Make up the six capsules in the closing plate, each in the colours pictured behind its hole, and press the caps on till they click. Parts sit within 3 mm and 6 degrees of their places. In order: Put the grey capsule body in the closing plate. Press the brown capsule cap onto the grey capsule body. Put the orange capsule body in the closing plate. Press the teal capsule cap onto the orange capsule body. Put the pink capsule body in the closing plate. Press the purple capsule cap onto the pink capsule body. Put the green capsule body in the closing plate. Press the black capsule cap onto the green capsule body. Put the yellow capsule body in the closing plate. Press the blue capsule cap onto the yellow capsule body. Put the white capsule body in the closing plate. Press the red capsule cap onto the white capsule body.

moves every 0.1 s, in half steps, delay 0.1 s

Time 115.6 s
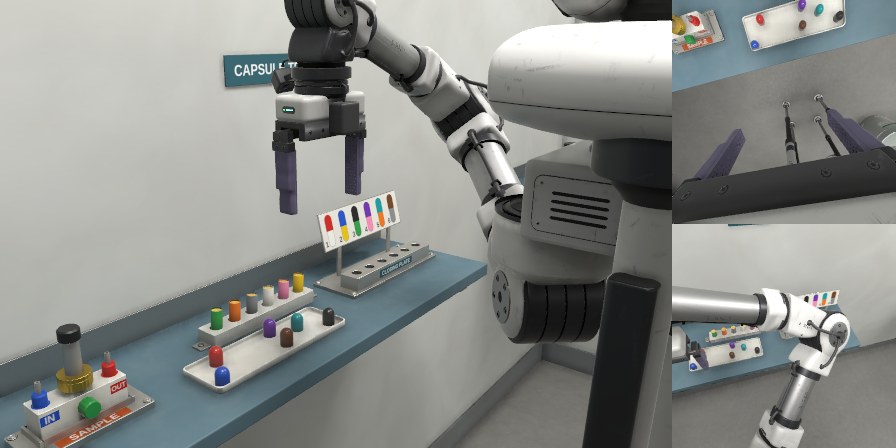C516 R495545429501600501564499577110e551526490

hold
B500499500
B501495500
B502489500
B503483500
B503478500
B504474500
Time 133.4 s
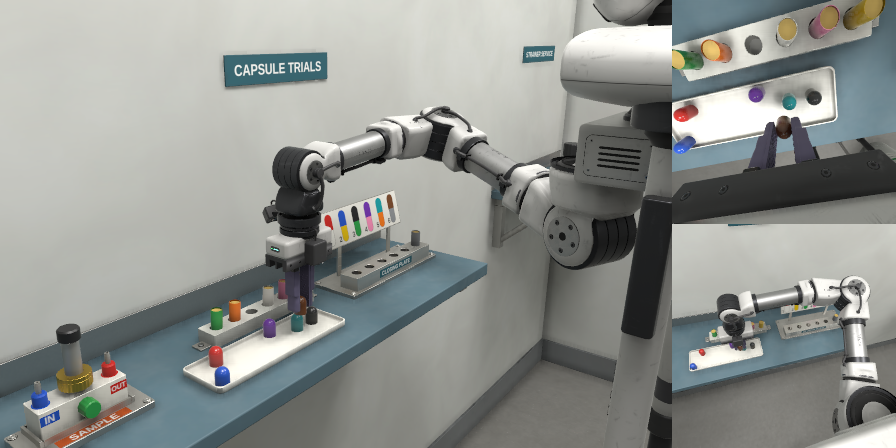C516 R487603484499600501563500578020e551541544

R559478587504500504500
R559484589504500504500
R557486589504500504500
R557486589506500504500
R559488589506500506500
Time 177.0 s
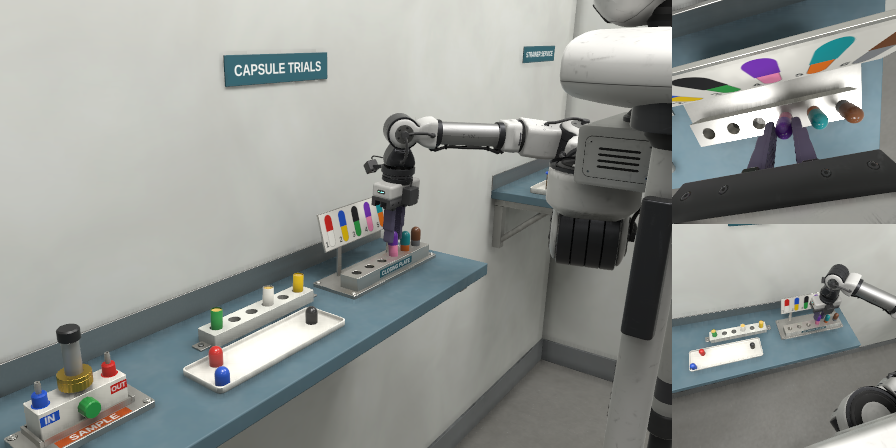C516 R530600558496600504563500578021e624549556

R502508500496500496490
R502516500492500492500
R502520498494500492500
R502522498
R500522498
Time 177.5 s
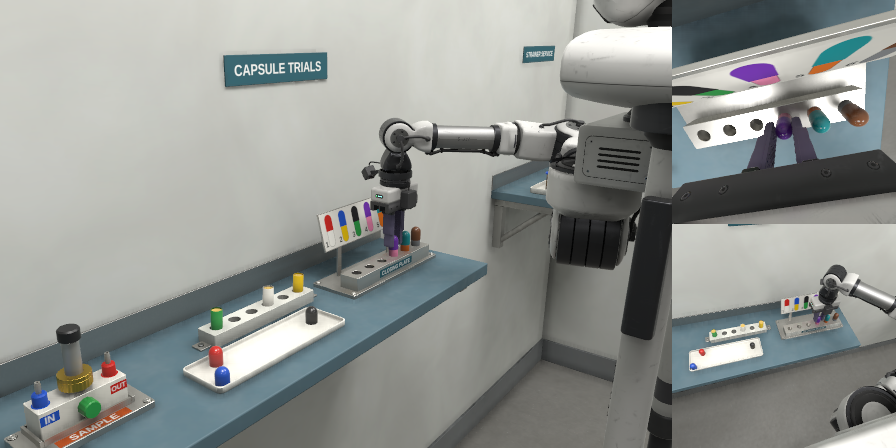C516 R531603558500600501563500578021e622550557

R500528498
R500530500
hold
hold
R502514500500500506500
R502502500502500512510
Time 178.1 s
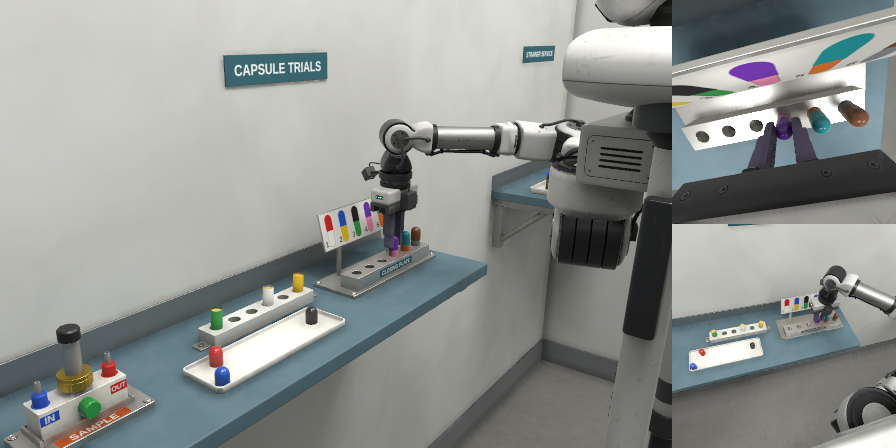C516 R531603558500600501563499578021e621550557

R500500500502500510508
hold
hold
hold
hold
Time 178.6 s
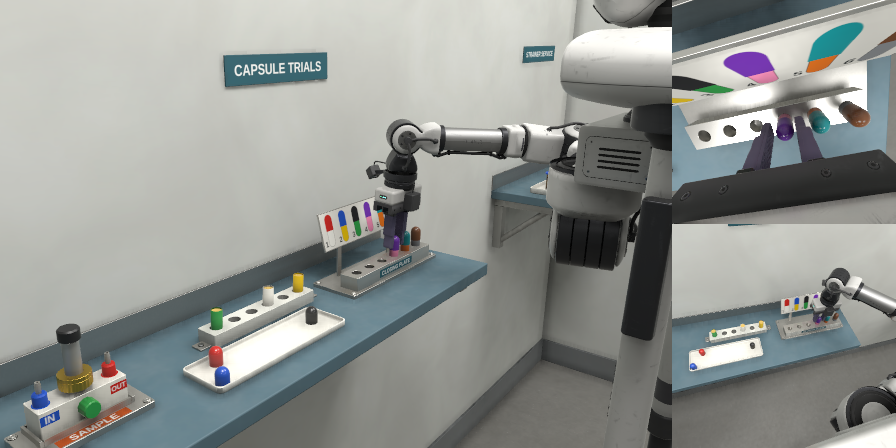C516 R531603558494600503563502578029e625551556

hold
hold
R500486500
R500468498
R498450490
R494440480
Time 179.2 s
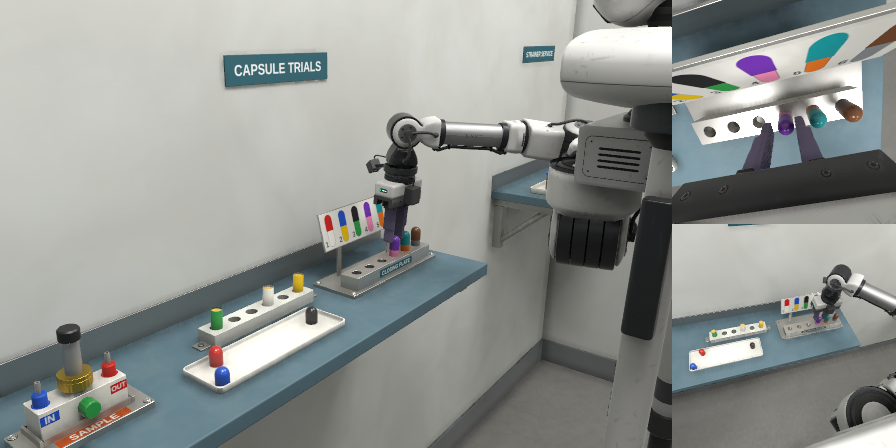C516 R531599558494600503563502578029e625550556

R475448458
R457466435
R443484423498500498500
R433494421e422472509
R427504423
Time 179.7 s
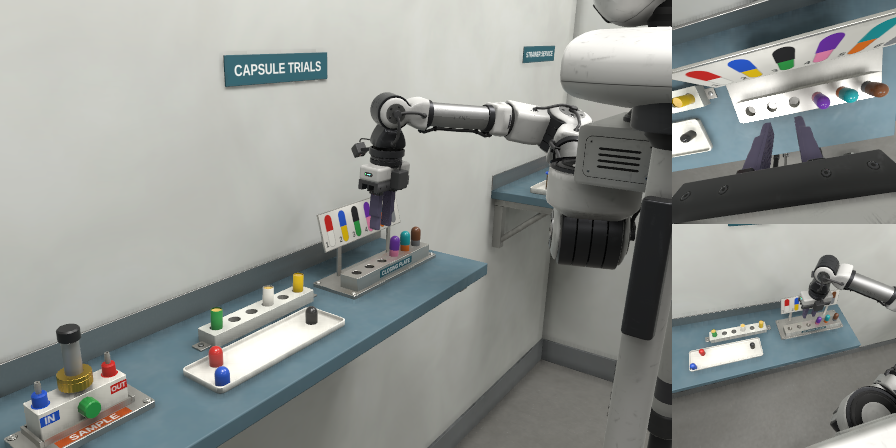C516 R521589543495600502563502578029e615542556

R425508425
R423512429498500498500
R423514429
R423516429500500498500
R421516431500500498500
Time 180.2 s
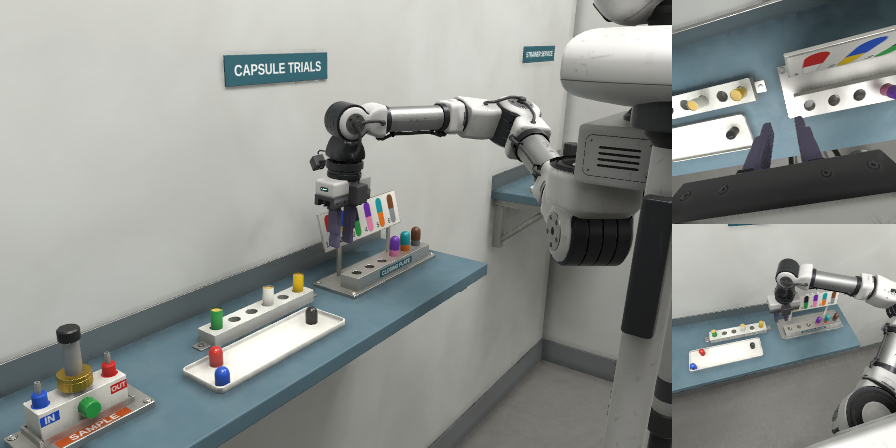C516 R501592523496600502563501578029e590537557

R419516433
R421516433498500500500
R421518433498500498500
R419518435
R419518435
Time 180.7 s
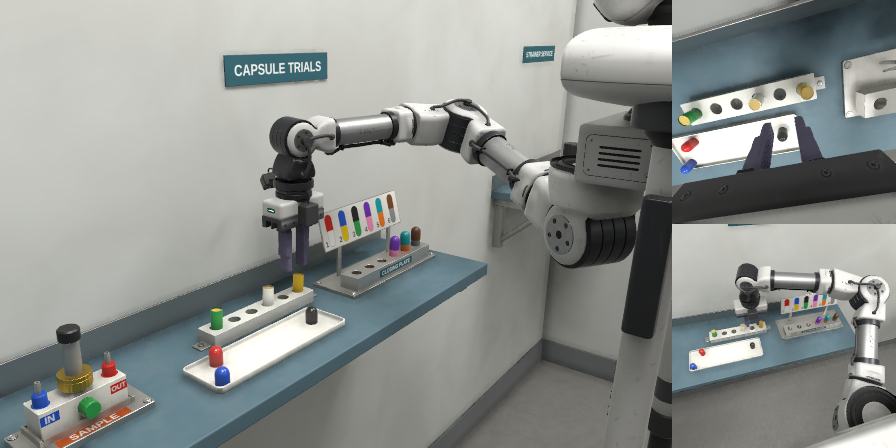C516 R479596504498600501563500578029e562538549

R421516435500500500500
R421514435500500498500
R423514435
R431514443
R443508453
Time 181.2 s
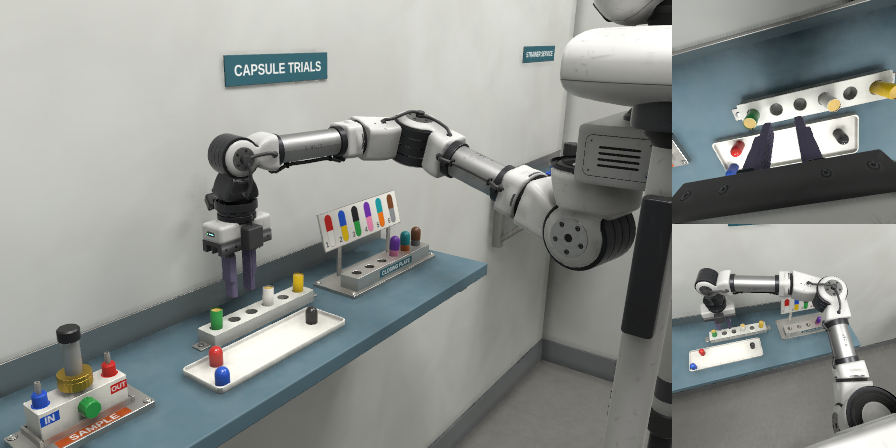C516 R458600486500600501563499578029e537542534

R462504466498500500500
R478502478
R490502490
hold
hold
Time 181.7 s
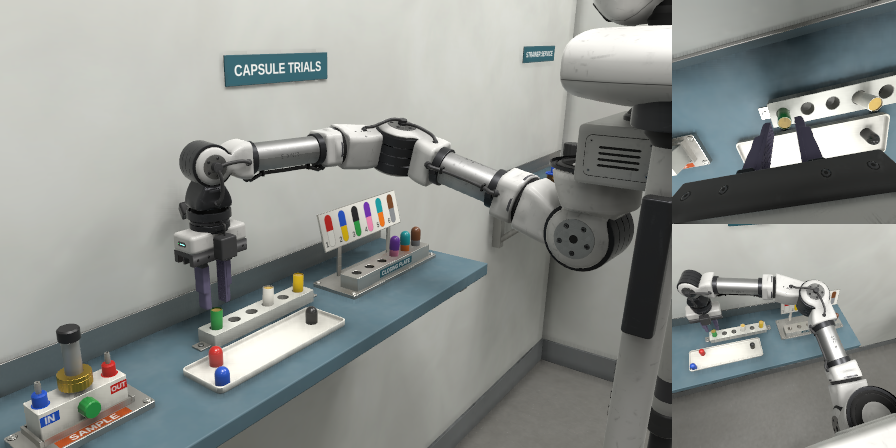C516 R450601479500600500563500578029e528544526

R500506500
R500516500
R500526500
R500532502
R500526502
R500516500
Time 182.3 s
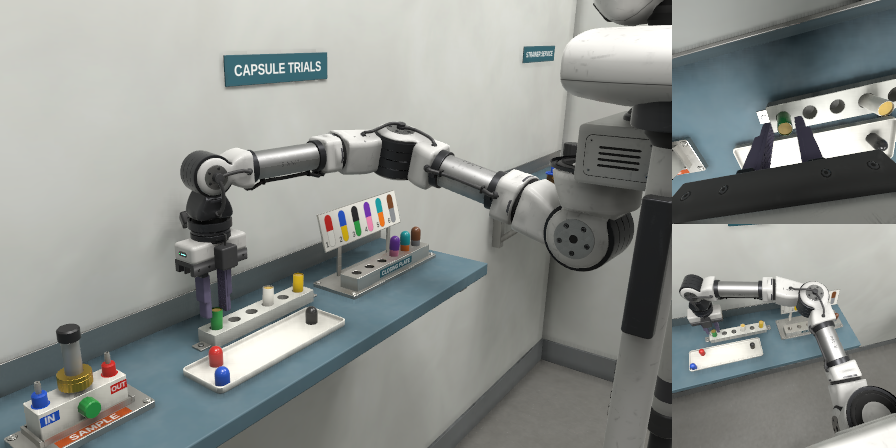C516 R450606479499600500563500578029e528547526

R500508498
hold
R500500500
R500498500500500500487
hold
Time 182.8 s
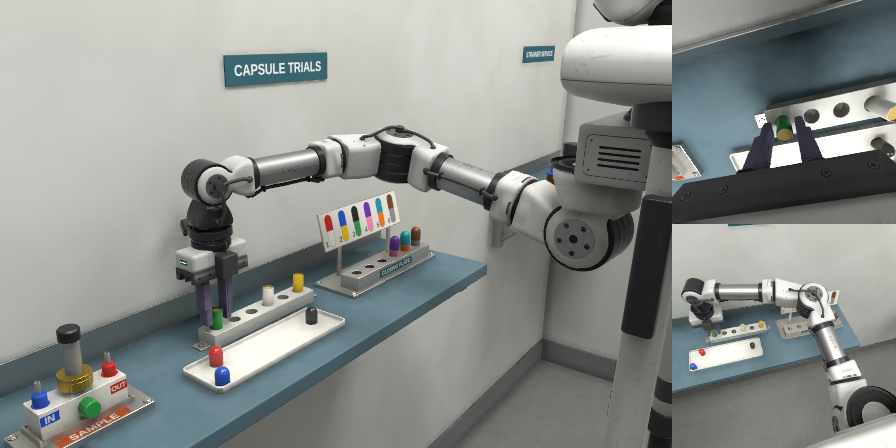C516 R450608479499600500563500578029e528548526

R500500500
hold
hold
hold
hold
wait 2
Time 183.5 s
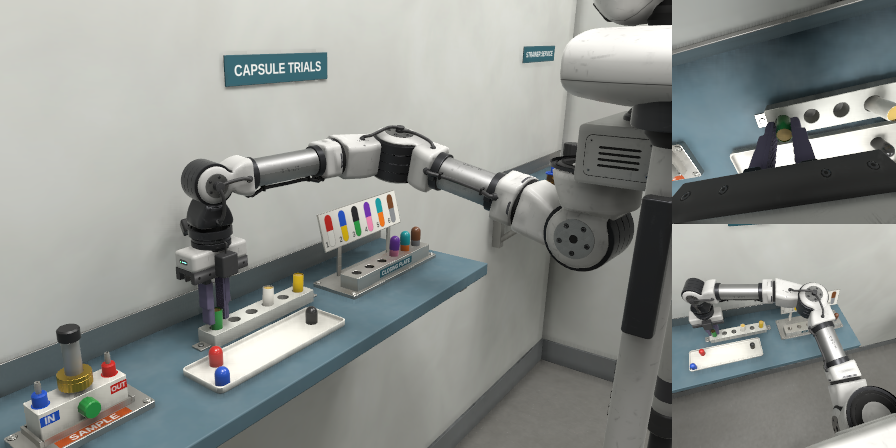C516 R450608479499600500563500578019e528548526

hold
R500486500
R502468502
R508446506
R518434512
R540438530e540460528
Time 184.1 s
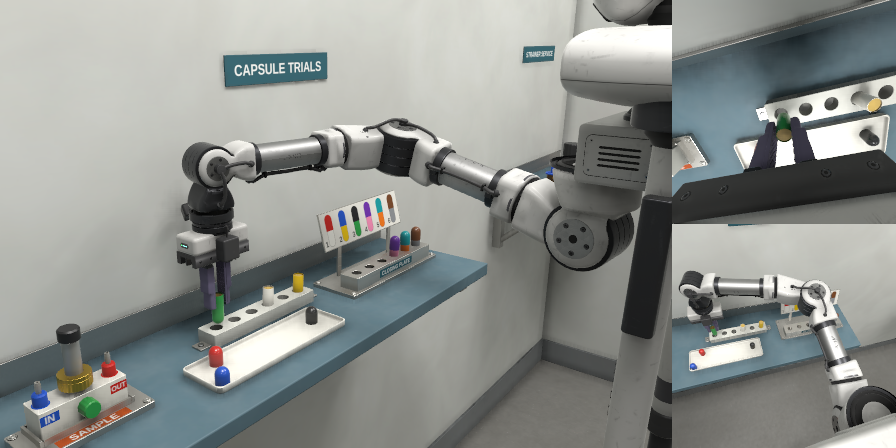C516 R451600480499600500563500578019e529545527

R561452547e563462547
R573470559
R579484565500498500500
R579492569
R579496571500500500500
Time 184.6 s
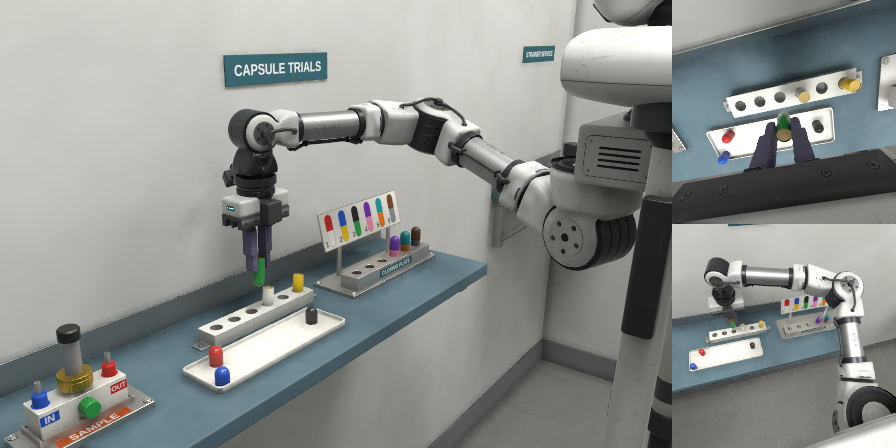C516 R469590495499600500563500578019e545536539

R577500573
R577502573
R575504573
R575506573
R575506573
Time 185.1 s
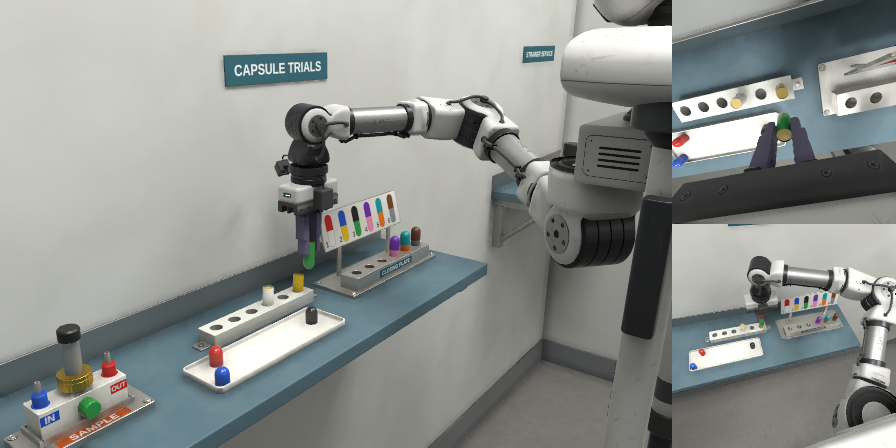C516 R490591514499600500563500578019e570537552

R575506575e594504519
R573508575
R573508575
R573510575
R571510573
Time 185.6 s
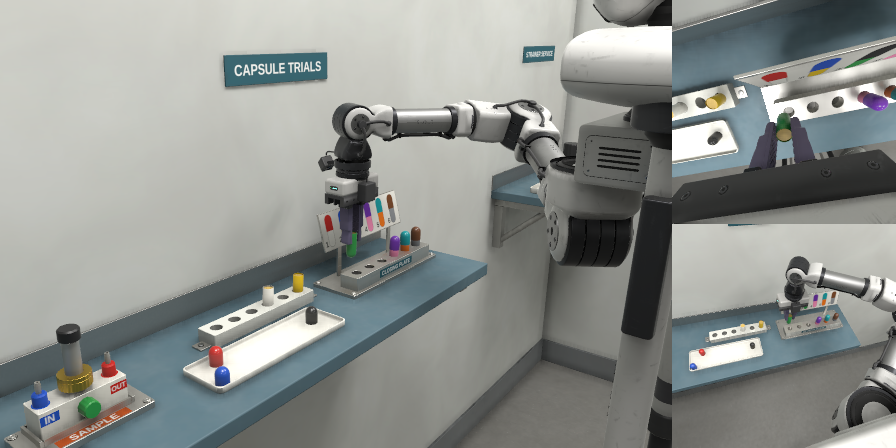C516 R510593535499600500563501578019e596539557

R563512565
R551512553
R534512536
R518510522
R508506510
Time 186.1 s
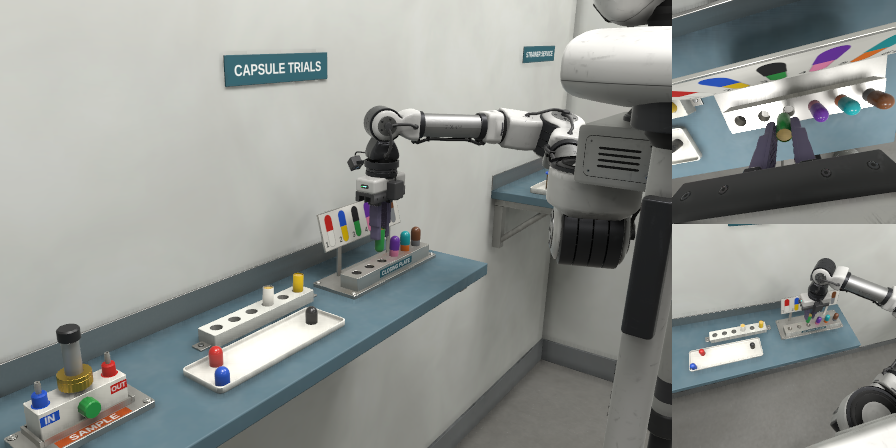C516 R523596549500600500563500578019e613544557

hold
hold
R500510500500500498500
R500522500498500496500
R500532498
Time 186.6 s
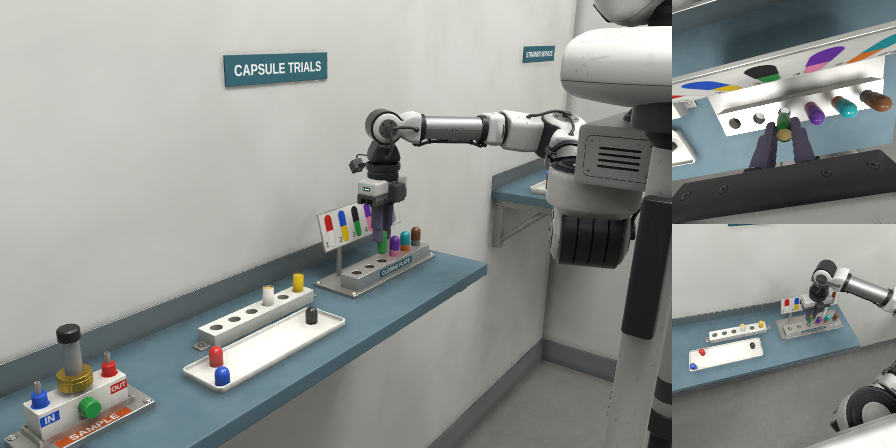C516 R524598550501600500563500578019e614545557

R500536498
R502530500
R500522500500500500508
R500512500
hold
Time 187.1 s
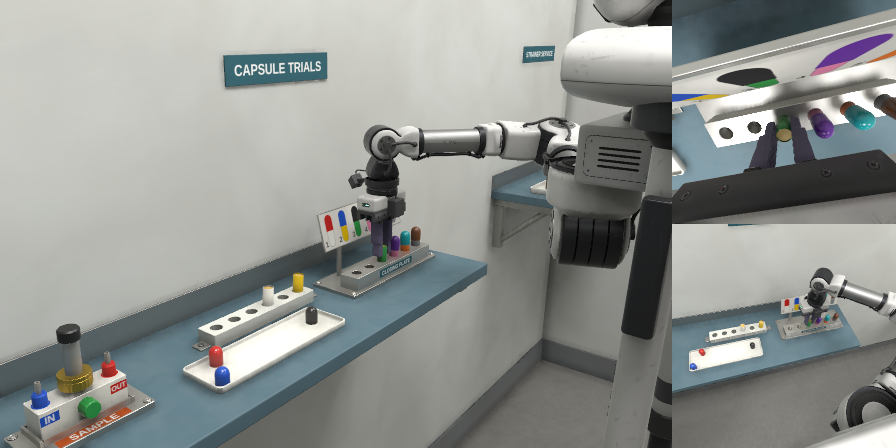C516 R524606550502600499563500578019e614549558

R500500500
hold
hold
hold
hold
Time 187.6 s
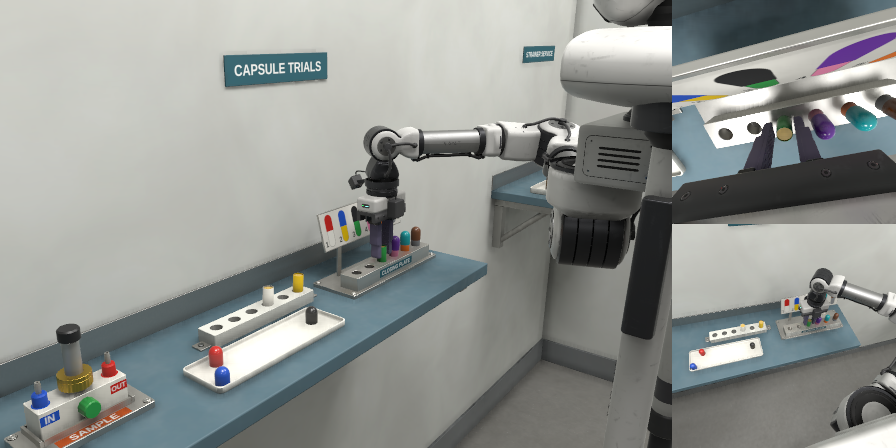C516 R524606550502600499563500578027e614549559

R500484500
R500468498500500500504
R502454492
R500452480
R491468454
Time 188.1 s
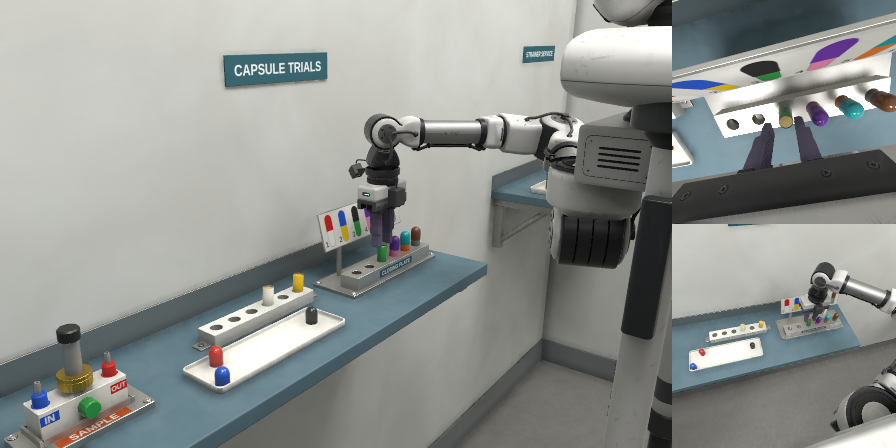C516 R524598549501600499563500578031e614546558

R479490430e472476498
R465508416
R453518411
R445524413
R439524415500500502500
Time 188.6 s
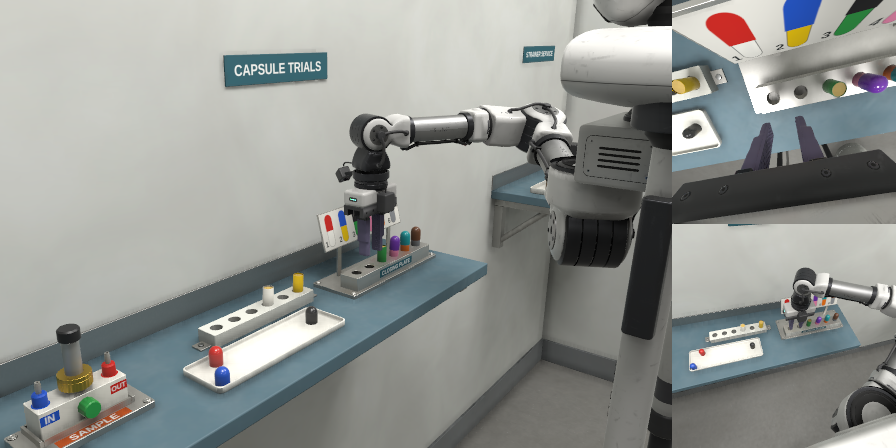C516 R516598528502600499563499578031e603541558

R437522417
R435522419
R433520421
R433518423500500502500
R441516431
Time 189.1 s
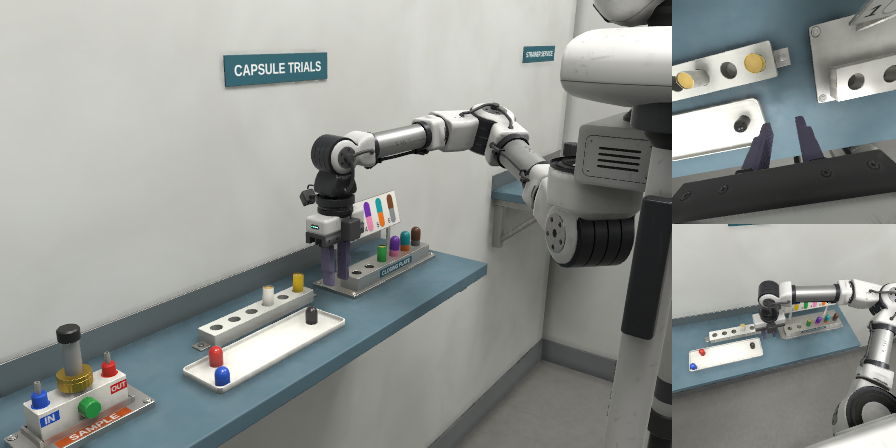C516 R499604506501600500563499578031e577541556

R451512441
R467506458
R482502474
R492502488
hold
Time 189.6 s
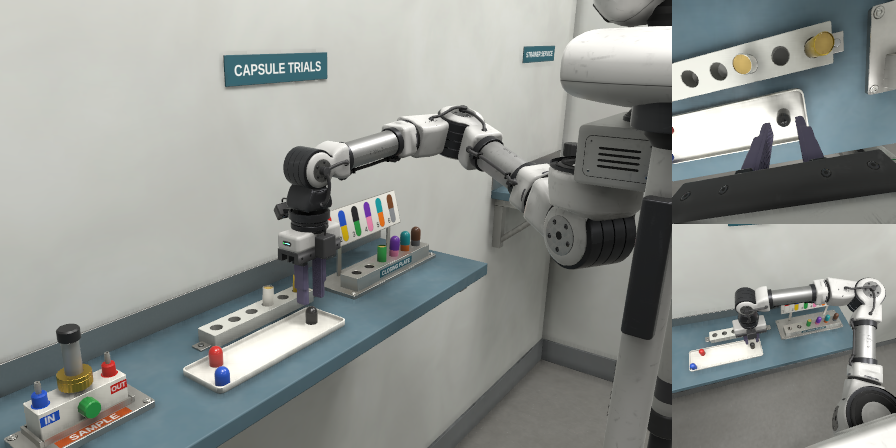C516 R489606494500600500563500578031e561541550

hold
hold
R502508500
R502518500
R502528502
R500534500
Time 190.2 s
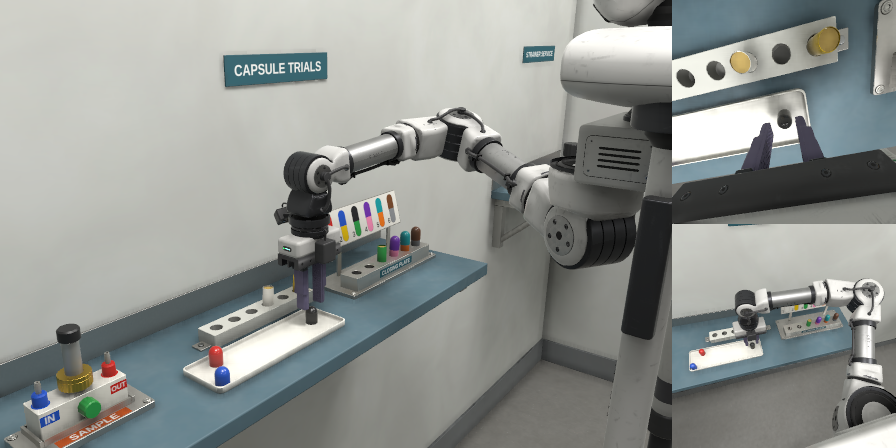C516 R489609494500600500563500578031e560542550

R500528500
R500518500
hold
R500502500
R500500500500500500487
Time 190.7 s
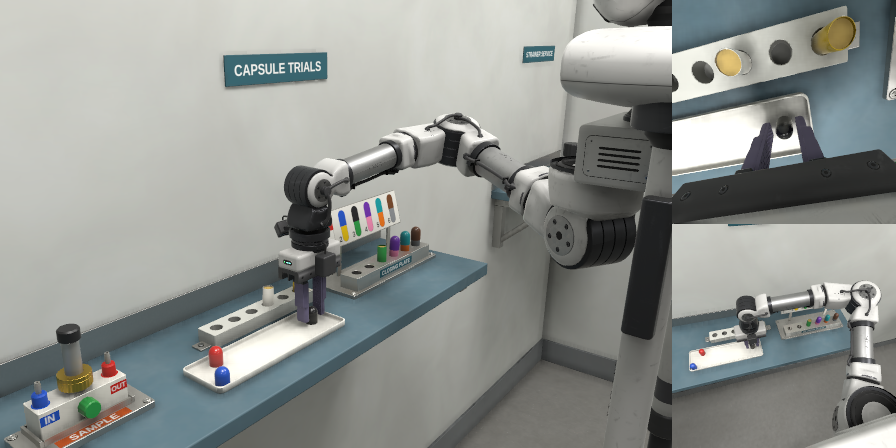C516 R489614494500600500563500578031e559545551

hold
R500502500
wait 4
R500500500500500500496
hold
hold
R500484500
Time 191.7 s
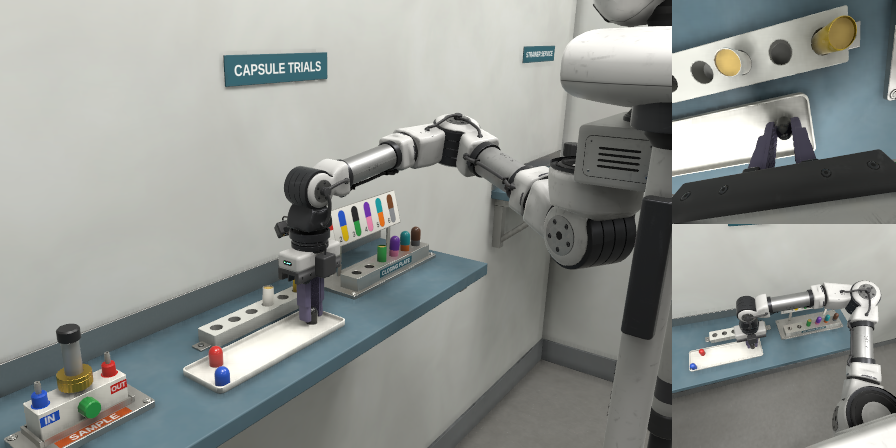C516 R489615494500600500563500578020e559545551

R504466504
R514448522502500502500
R529440542504500504500
R543446565504500504500
R553460581504500506500
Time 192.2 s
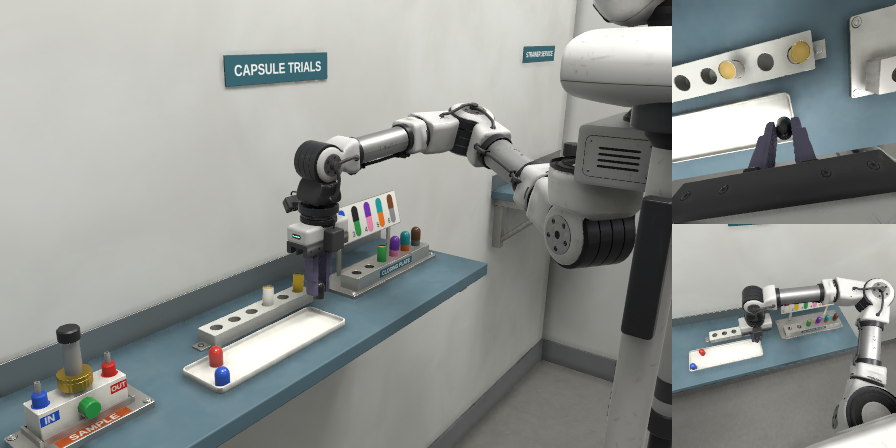C516 R493603500498600502563500578020e566540552

R559470589506500508500
R561476591508500508500
R561480591510502508500e612496509
R559484593510502510500e612500501
R559488593508500510500e610510497
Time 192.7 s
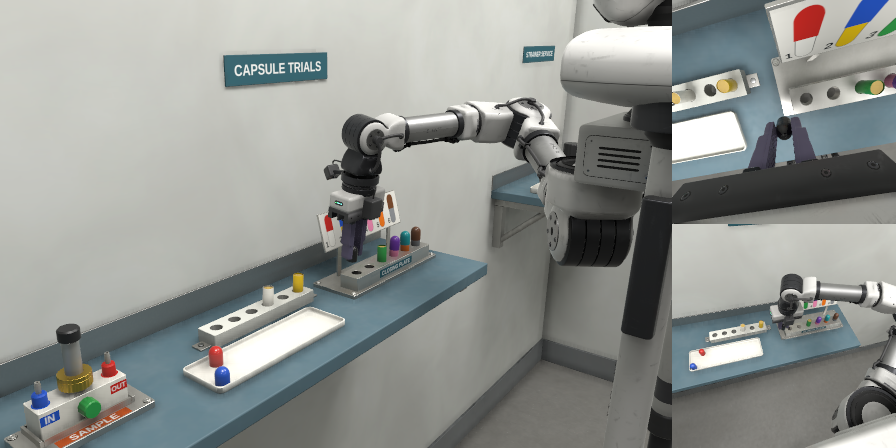C516 R509596525490599508563500578020e595538557

R559490591508500510500e604516491
R555494581508500508500
R547494569506500506500
R533498550504500504500
R518500530504500502500
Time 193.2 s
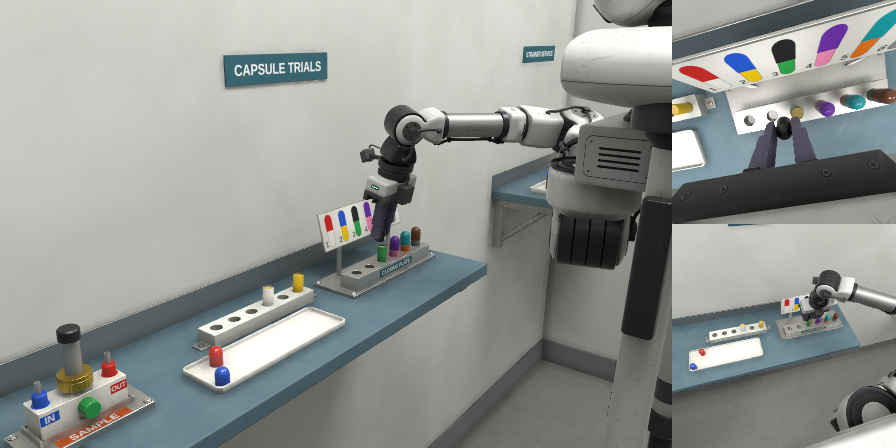C516 R523594546482597514563500578020e622542555

R508500514
hold
hold
hold
R500510500
R500520502
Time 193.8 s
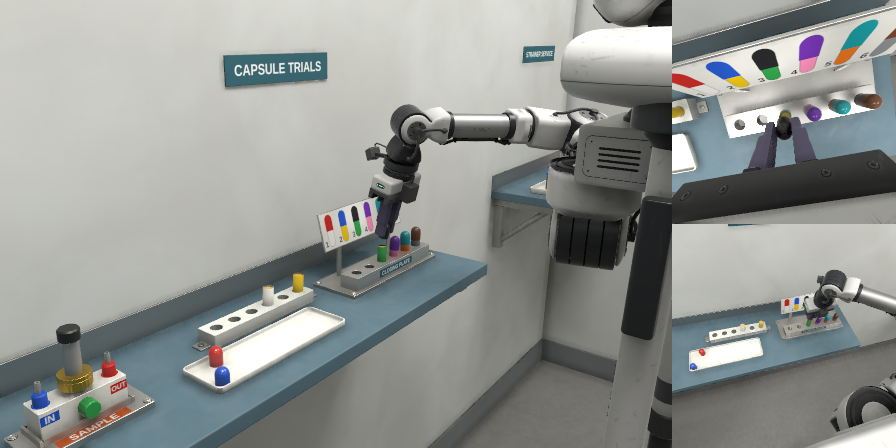C516 R525594549482597515563500578020e625543554

R500522502
R498518502
R498512500
R498506500
R498502502
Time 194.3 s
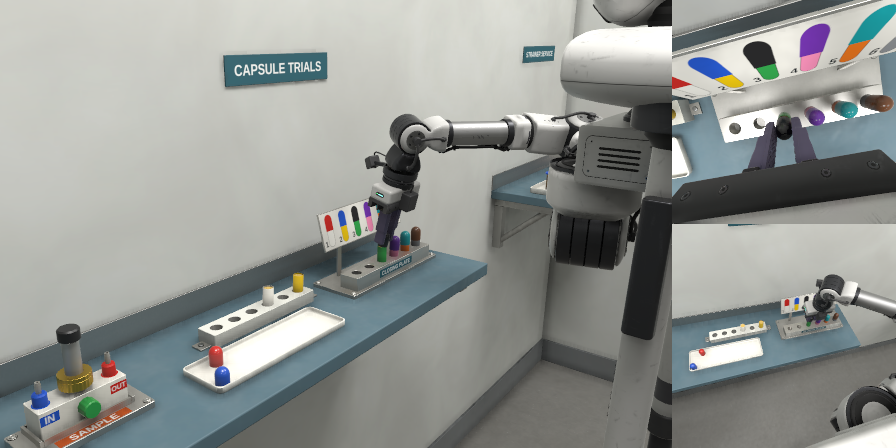C516 R525598550482597515563500578020e625545555

R496502504
R496502504
R496502504498500500500
R496502504494500494500
R496506502490500486500
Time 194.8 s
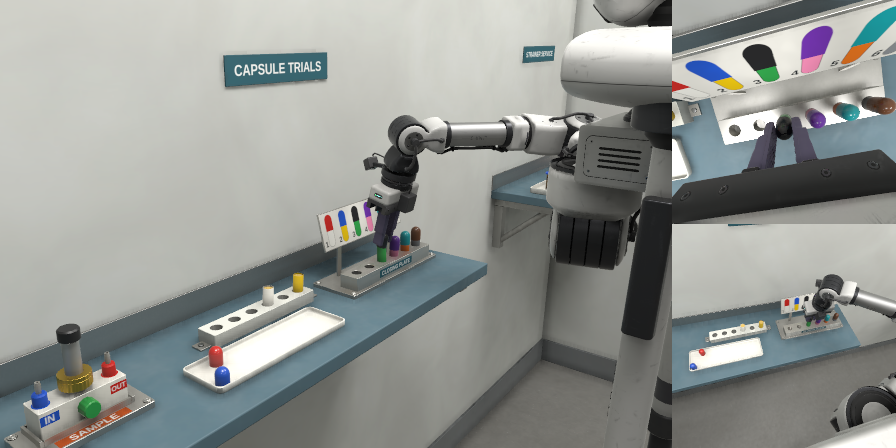C516 R524599550482597514563500578021e625546555

R496508500486500482500
R498508498484500482500
R500506500490500488500
hold
hold
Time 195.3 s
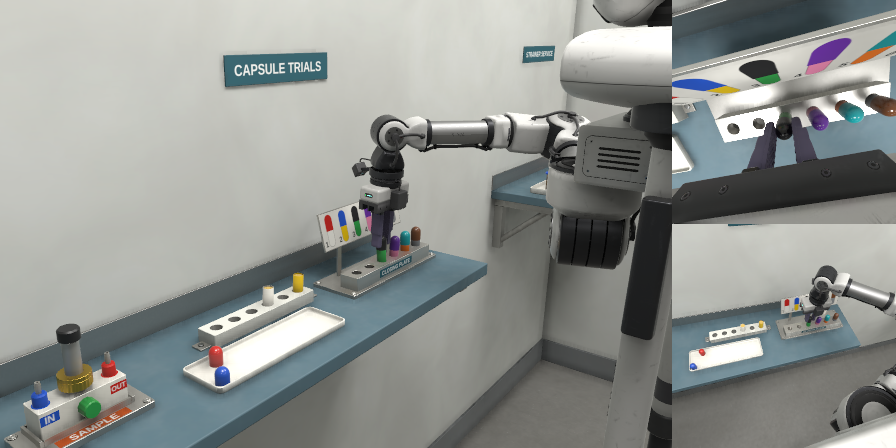C516 R524600550496600503563500578021e617545557

hold
R500508498496500496490
R502516496492500492500
R502520498494500494500
R500520500
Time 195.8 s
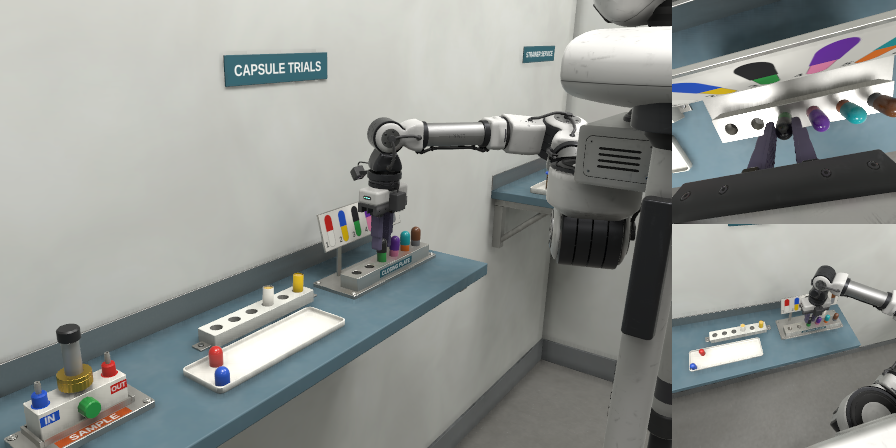C516 R524602550499600500563500578021e615546558

R500522498500500498500
R500528498
R500528500
hold
hold
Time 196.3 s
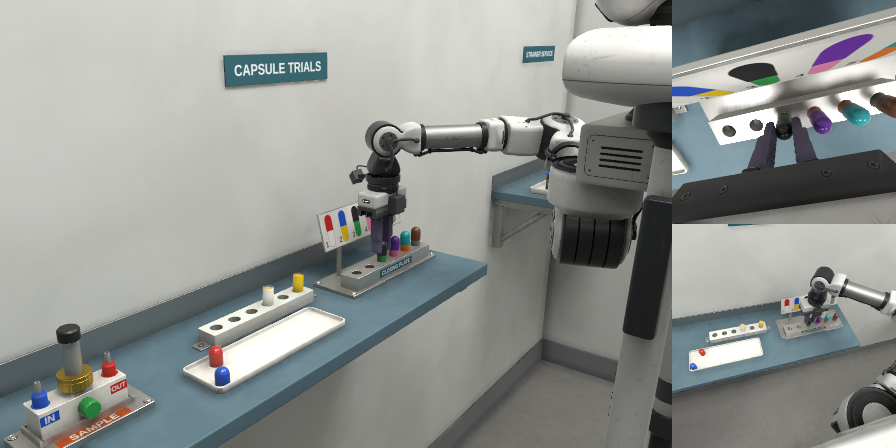C516 R524603550500600501563499578021e614546558

R502514500498500504500
R502502500498500508510
R502500500498500508508
hold
hold
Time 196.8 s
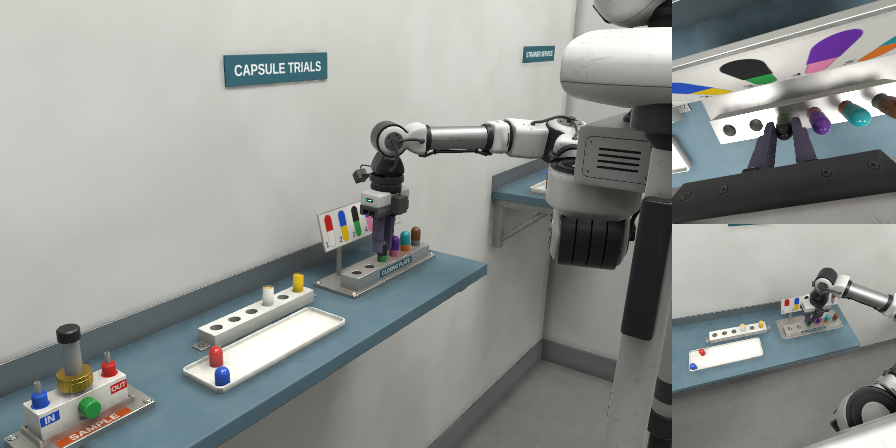C516 R524603550496600500563503578021e617548557

hold
hold
hold
hold
R500486500
R498468498
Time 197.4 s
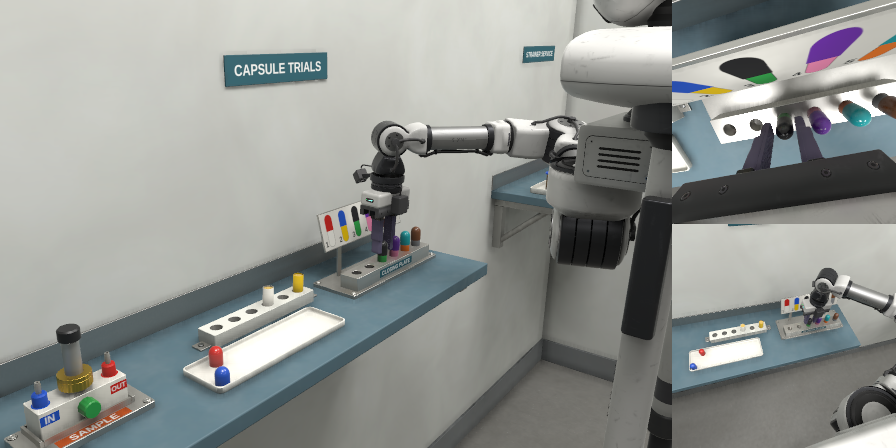C516 R524603550496600500563503578029e618548557

R494448494
R488438486
R468446468500500498500
R447466451
R433492439500500498500
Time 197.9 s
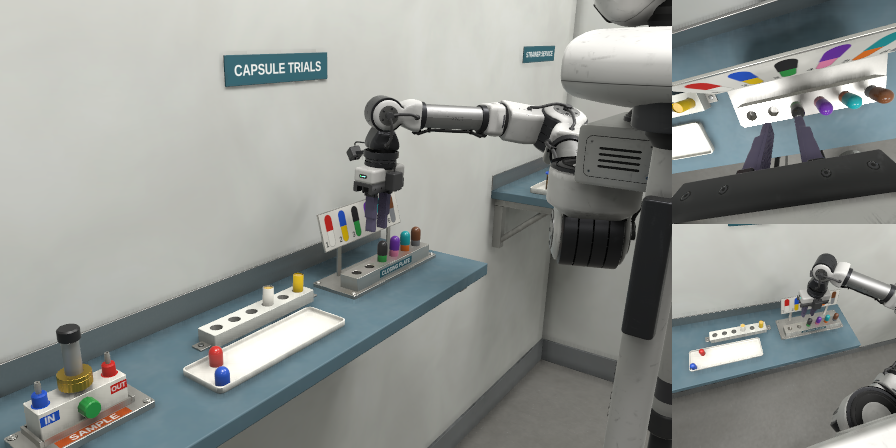C516 R519590545496600500563503578029e613541557

R425510437500500498500
R421524439500500498500
R419532443500500498500
R417538447500500498500
R419538451500500498500
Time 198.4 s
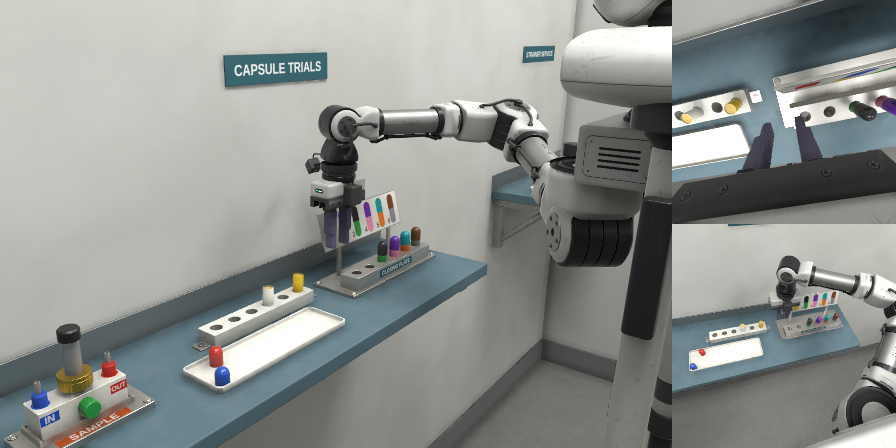C516 R499594528498600500563501578029e589539557

R429532457e416506483
R440522463500500500500
R458512475500500500500
R476506484
R490502492
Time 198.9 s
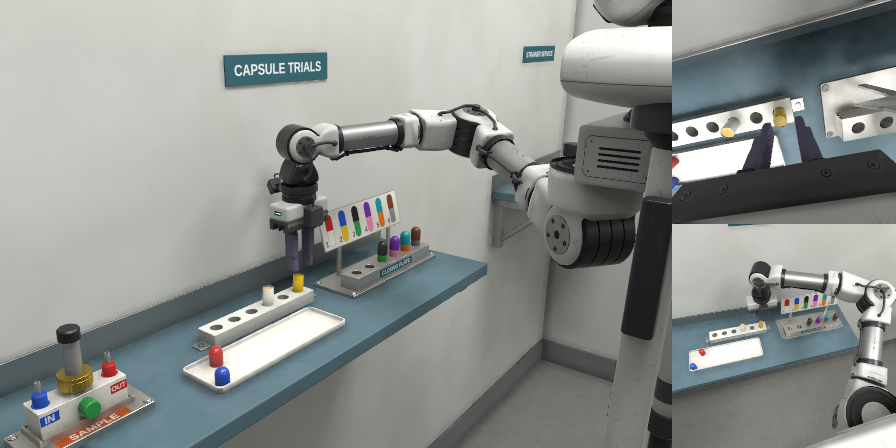C516 R483601519500600500563500577029e568541553

hold
hold
hold
R500508502
R500516502
R500528500
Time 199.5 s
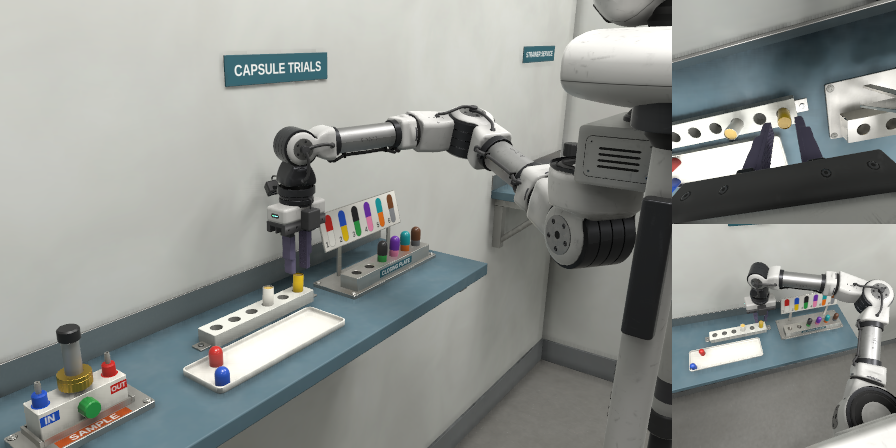C516 R482602518500600500563500577029e566541552

R500532500
R500526500500498498500
R500518500
R500508500500500500500
hold
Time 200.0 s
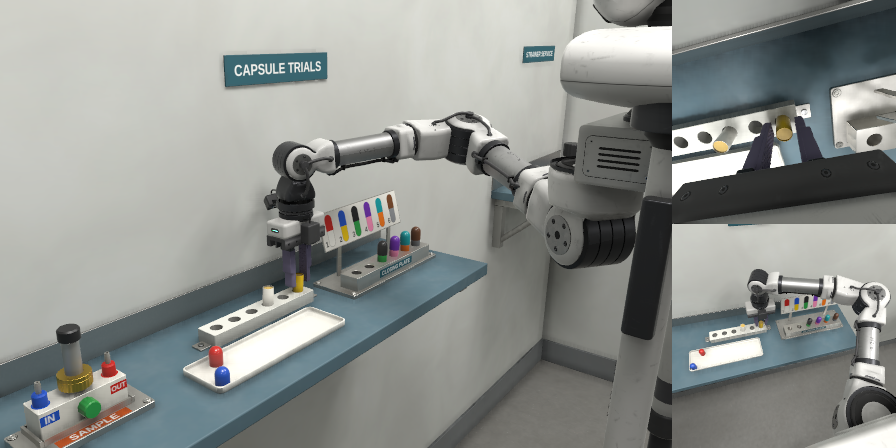C516 R482608518500600500563500578029e565545553

hold
R500500498500500500487
hold
R500502500
hold
hold
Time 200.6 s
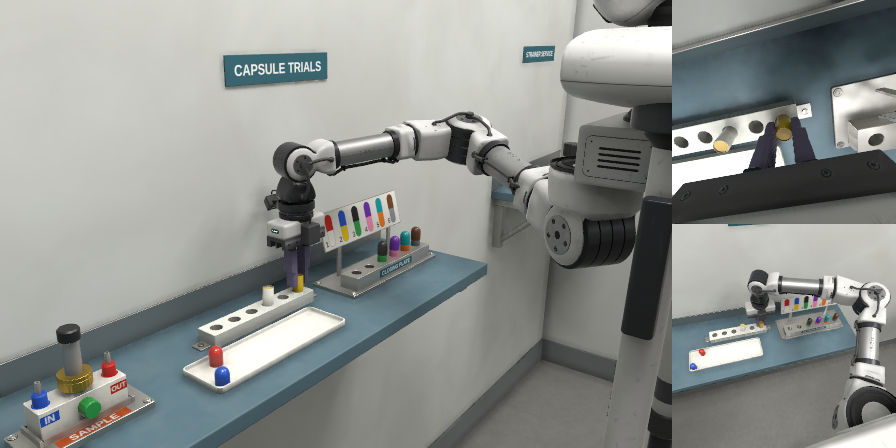C516 R482608518500600500563500578019e565545553

hold
R500488502
R502472502
R508454506
R518444512
R538450524
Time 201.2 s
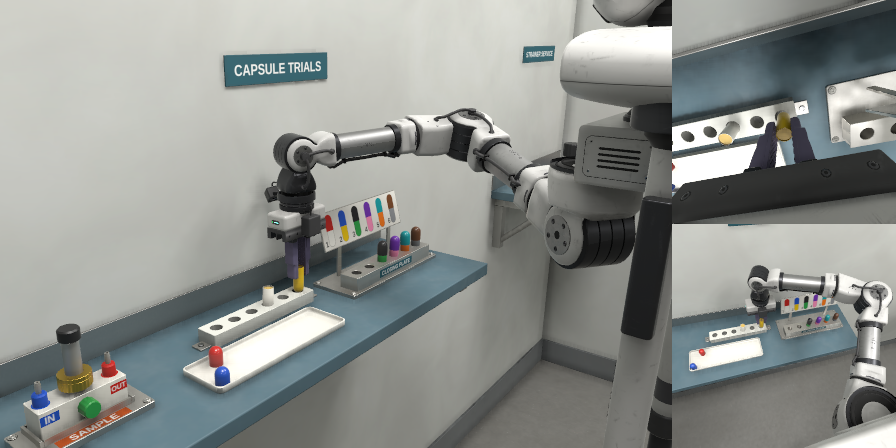C516 R483603519500600500563500578019e567542553

R558466539
R575482549
R581494553
R583502555
R581506553
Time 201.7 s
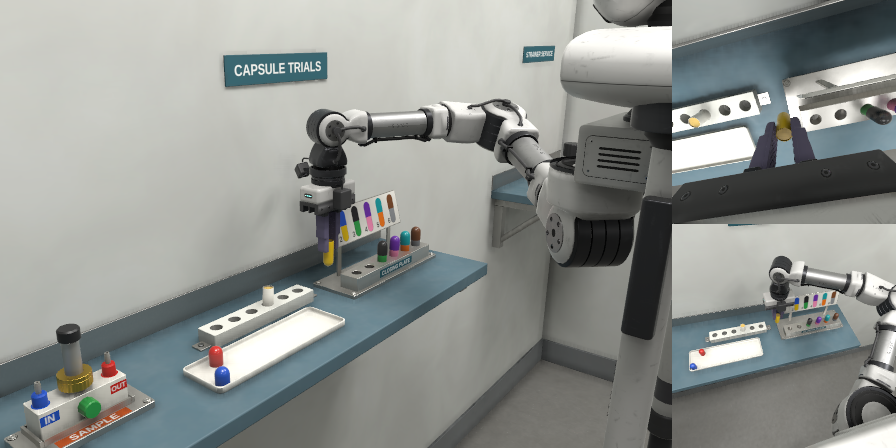C516 R499595529500600500563500578019e585539557

R571506545e582504503
R556504537e562498497
R538502526e542500497
R522502516
R510502508
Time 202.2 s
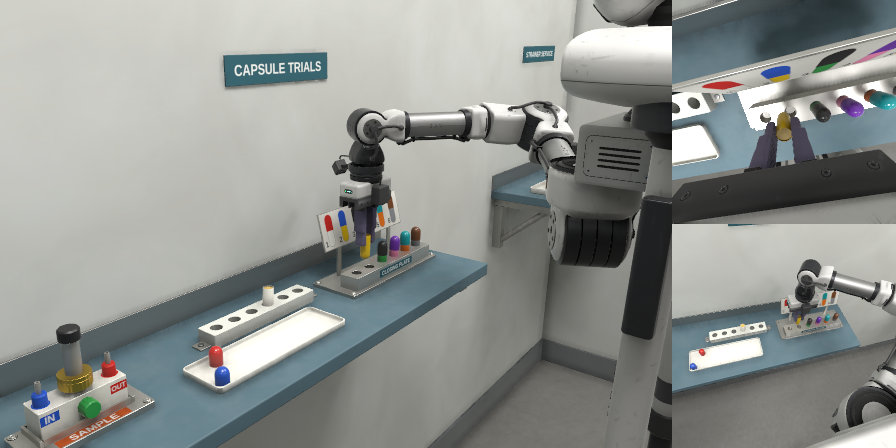C516 R516596541500600500563500578019e605540557

hold
hold
hold
R500510498498500498500
R502522498
R500532500498500498500
